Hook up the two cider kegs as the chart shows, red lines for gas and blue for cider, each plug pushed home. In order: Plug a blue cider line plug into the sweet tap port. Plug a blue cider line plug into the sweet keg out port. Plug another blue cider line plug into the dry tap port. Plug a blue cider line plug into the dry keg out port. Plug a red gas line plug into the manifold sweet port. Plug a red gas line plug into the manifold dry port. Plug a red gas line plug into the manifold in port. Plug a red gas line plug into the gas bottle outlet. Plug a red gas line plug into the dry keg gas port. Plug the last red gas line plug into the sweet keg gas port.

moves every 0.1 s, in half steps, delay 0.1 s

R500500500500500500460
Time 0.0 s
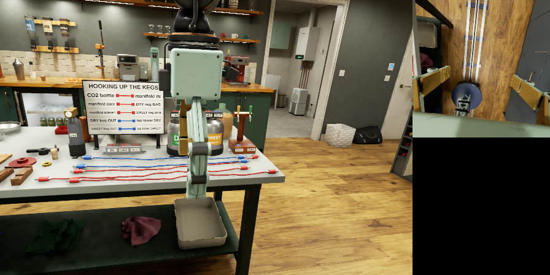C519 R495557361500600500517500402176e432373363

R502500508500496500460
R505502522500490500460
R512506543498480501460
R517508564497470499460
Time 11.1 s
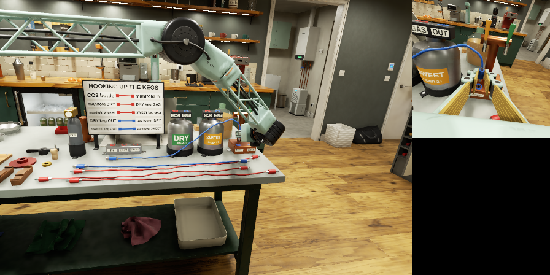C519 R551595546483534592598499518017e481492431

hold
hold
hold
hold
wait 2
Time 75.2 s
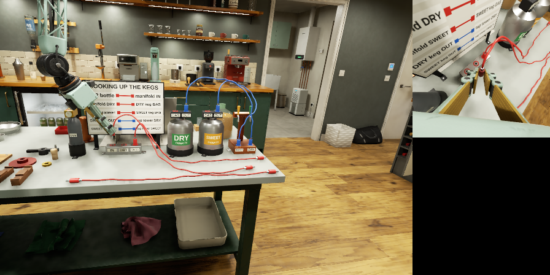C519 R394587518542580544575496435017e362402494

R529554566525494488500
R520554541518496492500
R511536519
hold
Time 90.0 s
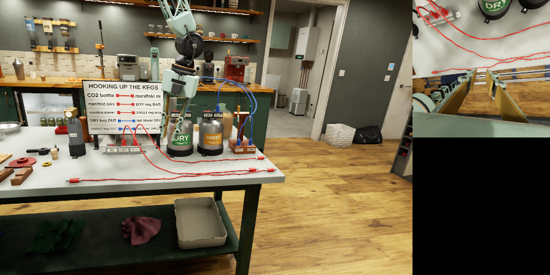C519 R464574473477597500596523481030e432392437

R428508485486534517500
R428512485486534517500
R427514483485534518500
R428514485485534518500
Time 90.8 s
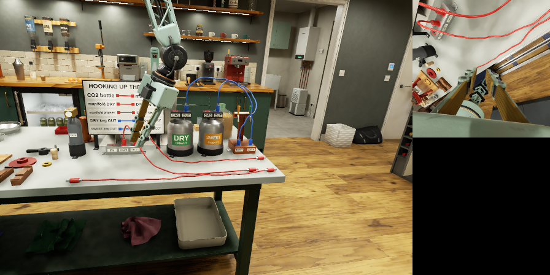C519 R434580466458590496570530435030e432396441

R428520485480530518500
R425522484479530516500
R425524484477528517500
R425528484476528515500
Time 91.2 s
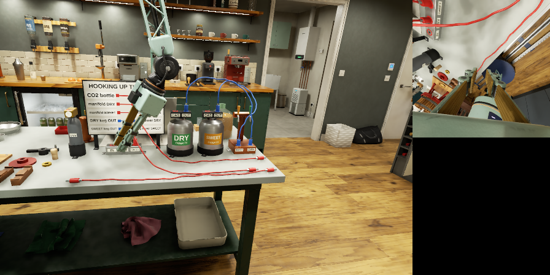C519 R419584463447585493551525417030e434401446

R428530485476526515500
R425532484475526516500
R428536485475524516500
R432544485474524514500
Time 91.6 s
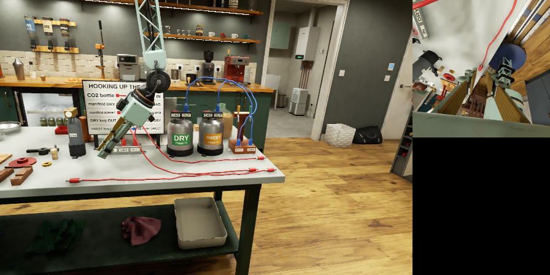C519 R404591460437577489532513406030e437411453

R440552487474522514500
R458554491481518511500
R475550496489512506500
R489528497496506502500
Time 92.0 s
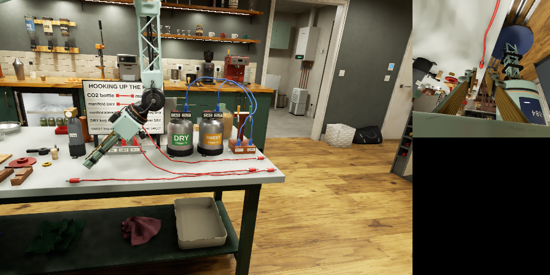C519 R394602458430570486520500402030e442425460

hold
hold
R500500500
hold
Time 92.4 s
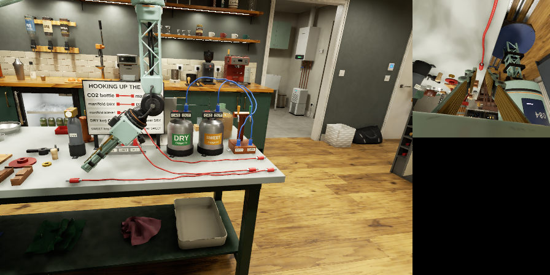C519 R394603458430570487519500402030e443426460

hold
hold
R475528496
R450554491500502500500
R444560490
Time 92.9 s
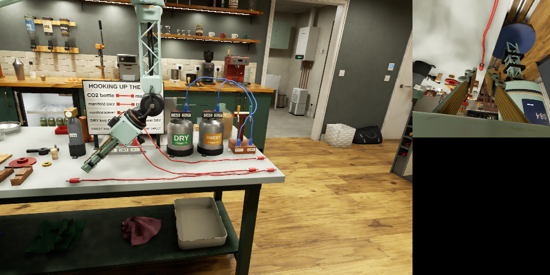C519 R391607457430570487519500402030e443431464

R457542492
R474526494501500497500
R483518498
R492508498
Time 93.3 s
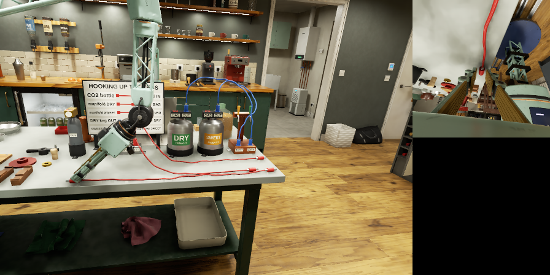C519 R383615456430570487518500402030e443438468

hold
hold
R500498500500500500470
R500500500
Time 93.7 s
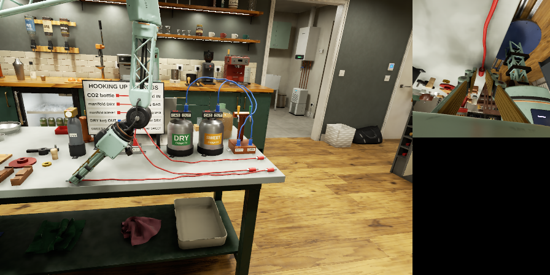C519 R382616456430571487518500402030e443438469

hold
hold
hold
hold
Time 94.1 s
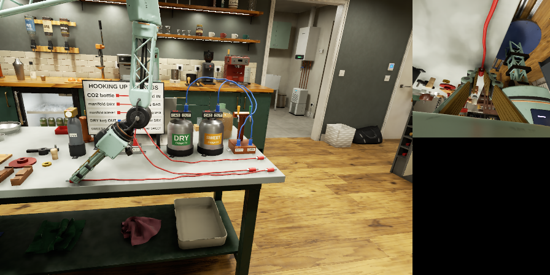C519 R382616456430571487518500402017e443438469

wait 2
R500490500
R500476500502500499500
R500456504503492494500
R502444508507484487500
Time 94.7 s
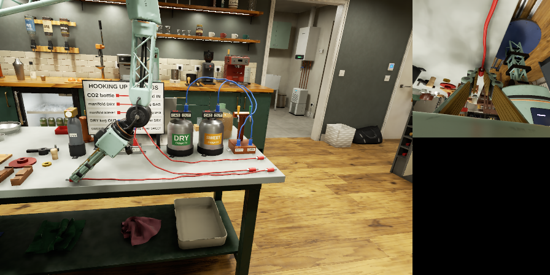C519 R382613456431571488519501402017e440432467

R501448513508474482500
R503458514509470479500
R502466517509468479500
R503468519509470479500
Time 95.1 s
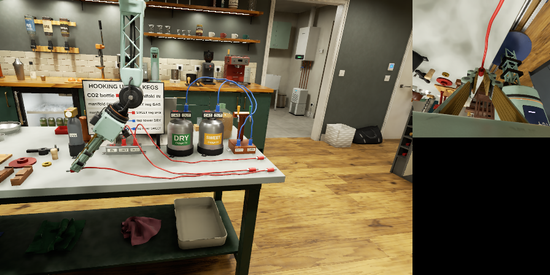C519 R382603458444581482536504407017e424415470

R502470520511470478500
R503470521513470479500
R504470523513468479500
R505472525513470479500
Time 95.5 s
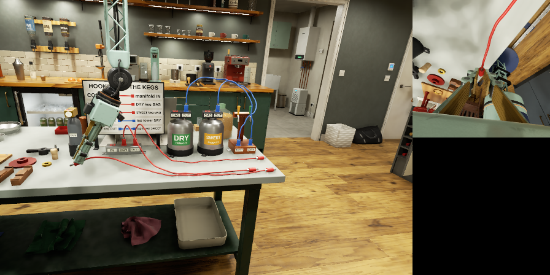C519 R383596463460590479555505417017e408401472

R505474525513470479500
R505474525514470481500
R504472528517470481500
R505474529517470481500
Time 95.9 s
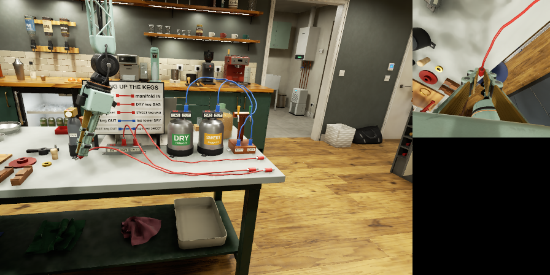C519 R384591468478596482573504431017e394391471

R506474531517470481500
R504474532517472481500
R503474535518472483500
R504474537521472484500
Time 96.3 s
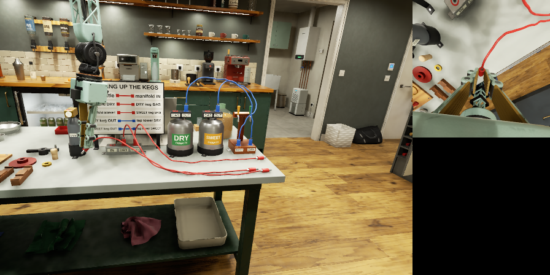C519 R385585474493599491586502448017e383383468

R505476538522470486500
R506478540522472486500
R508480544525472486500
R507482546525472488500
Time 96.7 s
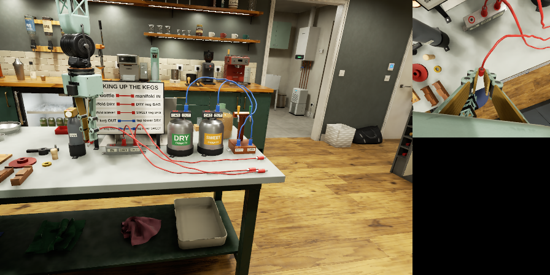C519 R386581482503600506595499468017e378379465

R507486551526474490500
R507490553527474492500
R508498560530474493500
R507504562531474494500
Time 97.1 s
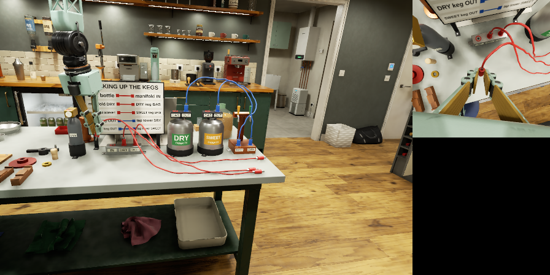C519 R388578493508597524599496486017e378379465

R509512566533474498500
R509520566532476500500
R508526569534478504500
R506534570536478508500
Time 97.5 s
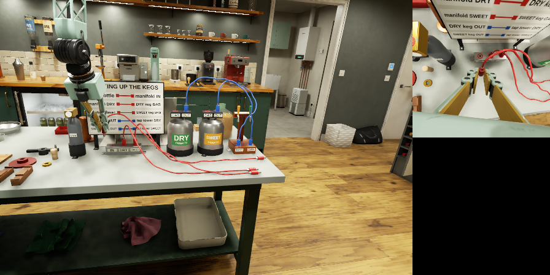C519 R389581507504590544600494503017e388389471

R505544568537480509500
R504552562538482511500
R499562553534486511500
R499562539526488511500
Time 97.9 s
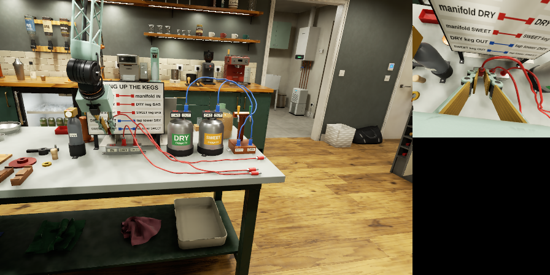C519 R390590521493577563599497515017e406410481

R498542522516494507500
R501518506
hold
R502502499500500500500
